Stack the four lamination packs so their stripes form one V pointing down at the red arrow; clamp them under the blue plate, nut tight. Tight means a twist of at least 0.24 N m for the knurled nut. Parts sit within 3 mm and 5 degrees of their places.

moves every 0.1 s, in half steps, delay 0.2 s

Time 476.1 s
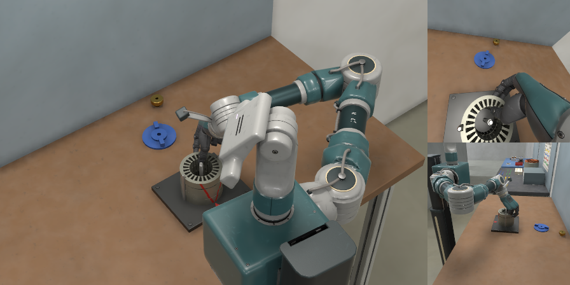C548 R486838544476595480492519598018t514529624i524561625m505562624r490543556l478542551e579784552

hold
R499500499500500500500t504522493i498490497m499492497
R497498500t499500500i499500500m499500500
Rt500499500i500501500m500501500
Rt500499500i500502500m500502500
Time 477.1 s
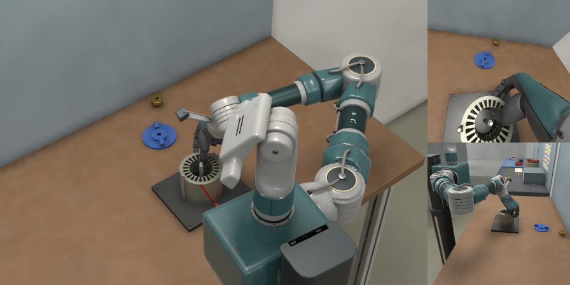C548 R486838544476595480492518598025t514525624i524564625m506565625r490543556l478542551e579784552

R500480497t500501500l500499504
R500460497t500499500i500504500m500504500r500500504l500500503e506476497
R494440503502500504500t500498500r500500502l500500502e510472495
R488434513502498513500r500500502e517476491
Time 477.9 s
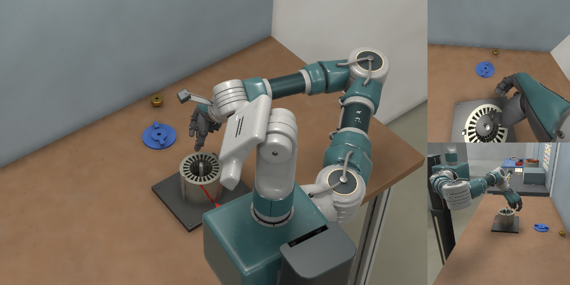C548 R483826547468593481489517598041t515519624i524575625m506575625r490540565l478540558e582780551

R456534561504496540500t500493500i500506500m500506500
R451540566504494537500t500498500i500501500m500501500
R444552574506492528500t500493500i500506500m500506500
R443556575508490518500t500489500i500510500m500510500e466538509
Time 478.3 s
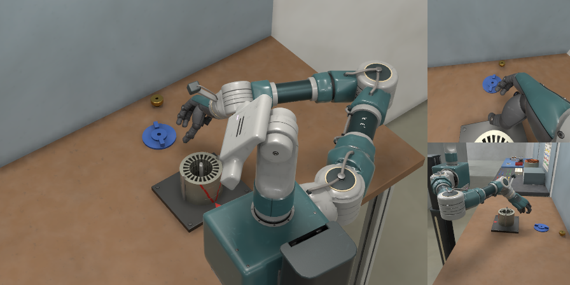C548 R475830559445581481484511598052t515514624i524580625m506580625r490540566l479540559e588789549

R443560572509490511500t500485500i500515500m500515500e455530513
R445558567510490507500t500483500i499515500m500517500e449526513
R460554548509492503500t501486499i499514499m500515500
R475544526
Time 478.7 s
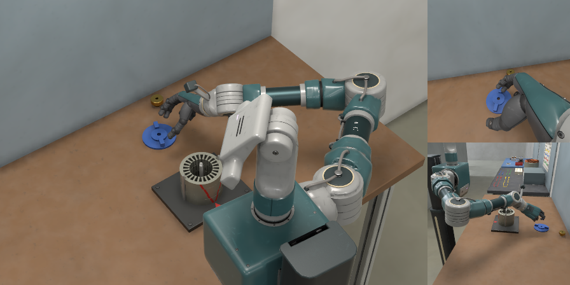C548 R463840575435574480476504597075t515502624i524592626m506592626r490540566l479540559e582797551

R489528509503500500500
hold
hold
hold
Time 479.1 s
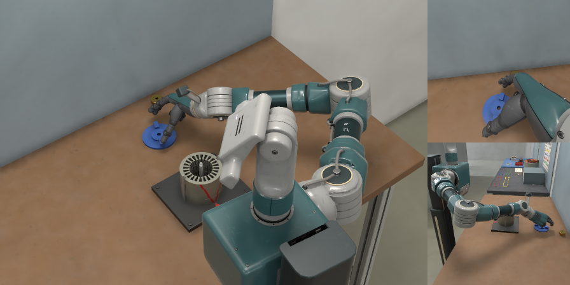C548 R458849582435574481472501596096t515488623i523606624m506606626r490540566l479540559e576801552

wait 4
R497498497
hold
hold
hold
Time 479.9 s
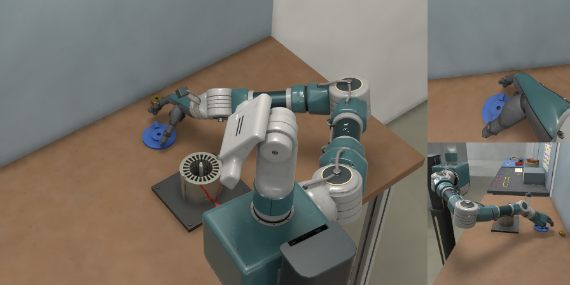C548 R457850582435574481472500596096t516488623i523606624m506607626r490540566l479540559e575801552

hold
Ri499500500m500492500
Ri496500500m499464493
Ri494500500m499444471
Ri493500500m500451455
Rm501475463
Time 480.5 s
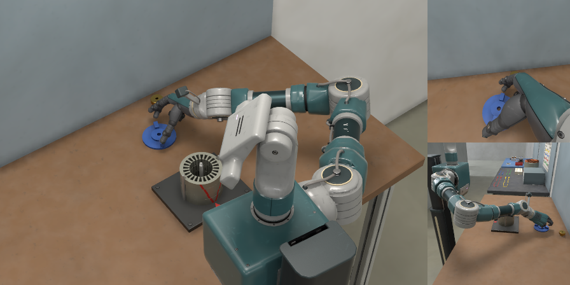C548 R457849582435574481472500596090t516488623i521606624m505581622r490540566l479540559e575801552

Rm501494482
Rm501498493
Rm500500495
Rm500500495
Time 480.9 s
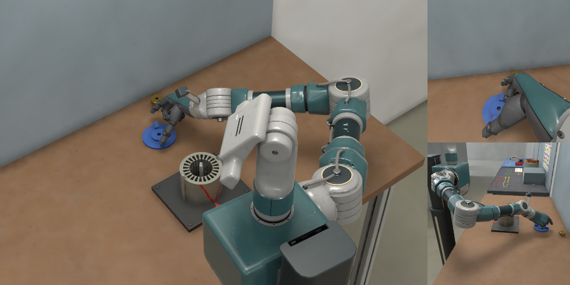C548 R457849582435574481472500596072t516488623i515606623m506544580r490540566l479540559e575801552

hold
Rm500500499
hold
R500502497
R499514499
R500530500500502500500
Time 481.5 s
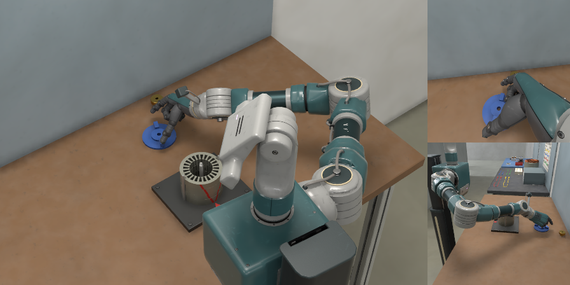C548 R457849582435574481472500596072t516488623i515606623m506543574r490540566l479540559e575801552

R499538499
R499538499
R499522499
R500508497
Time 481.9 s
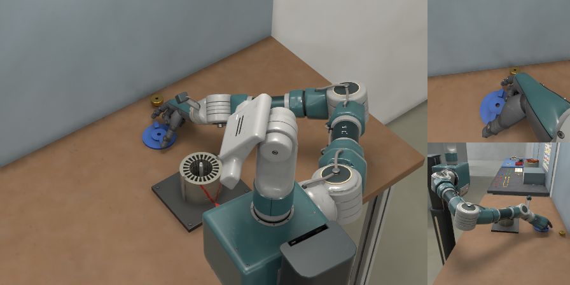C548 R457856583435574481473500596072t516488623i515606623m506543574r490540566l479540559e575804552

hold
Rt499506501i500492502
Rt499509501i500489502
Rt500508501i500490501
Ri500494500
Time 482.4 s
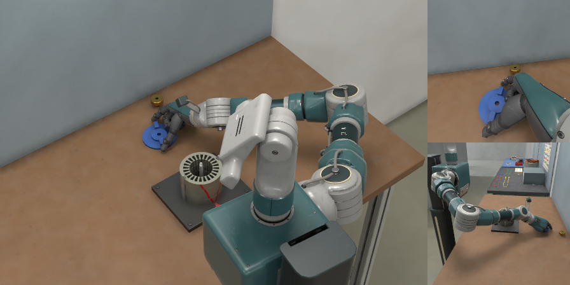C548 R457858583435574482473500596069t515490623i515604624m506543574r490540566l479540559e574806551

Rt500505501i500497501
Rt500515502i500487502m500500498r500500498l500500499
Rt500526501i501476501m500500497r500500497l500500497
Rt501530501i502472500m500500497
Ri502472500m500500497r500500497l501500498
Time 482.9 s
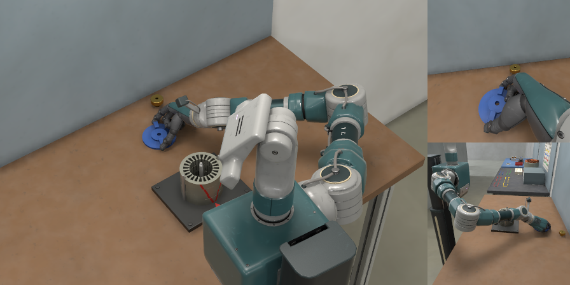C548 R457858583435574482473500596059t515496624i515595626m506543574r490540565l479540559e574806551

Rm500500497r500500497l501501498
Rm500500497l501501498
Rm500500497r500500497l500500498
Rm500500497l500500498
Rm500500497r500501497l500500498
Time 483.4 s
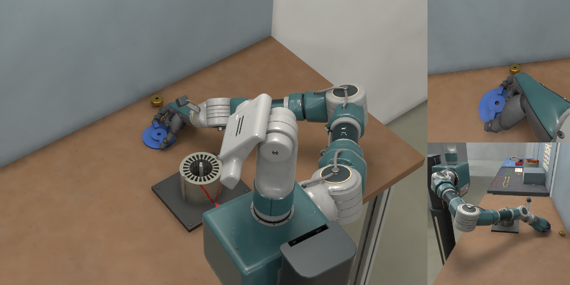C548 R457858583435574482473500596057t515497625i515594626m506544568r490540561l479541554e574806551

hold
R500496497m500501498l500501498
R500480497m500501498r500501499
R500458497
R507430484501494501500
R518414470501486501500t503528500r499501499
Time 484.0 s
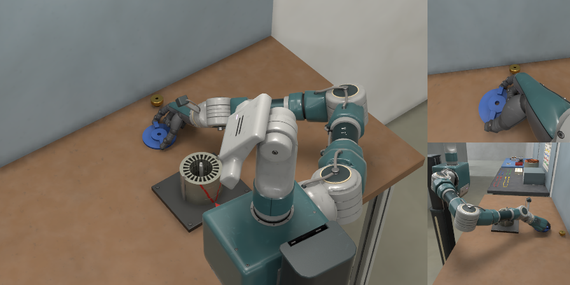C548 R457857583435574482473501596057t514497625i515594626m506544564r490541557l478541551e574806551

R532418445500476500500
R545432427500466500500e559440487
R551444414500460500500e565442481
R551444414500458500500
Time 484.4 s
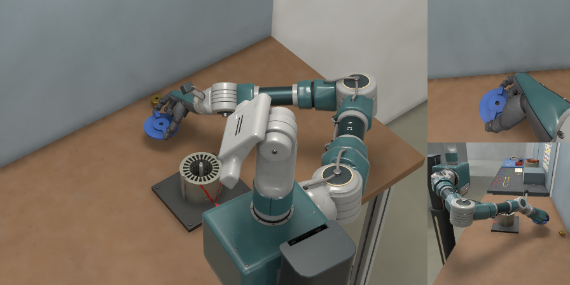C548 R461842577436573476465500594057t514498625i515595626m506545563r490542556l478541551e581796551

R550446412500458500500
R550446412500458500500
R550446412500458500500
R549446411500458500500t504528501
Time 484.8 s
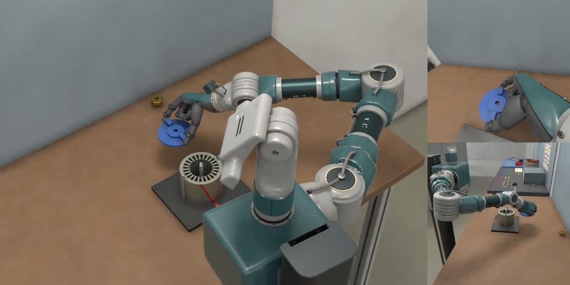C548 R472831559446574460440500580057t514498624i515594626m506545563r490542556l478541551e593787547

R547458412499458499500
R544476418499460499500
R531508441500472500500
R516534468500484500500
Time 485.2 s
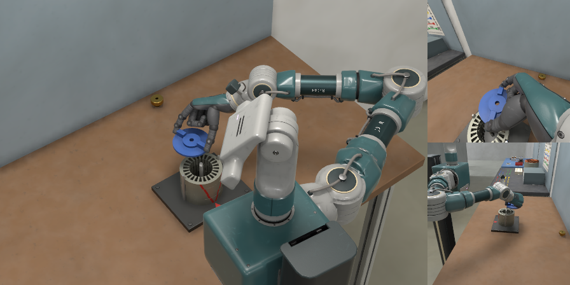C548 R483821541459574446420499560057t515498625i515594626m506545563r490542556l478541551e603785541

R504532487
R500514494
hold
R500498497
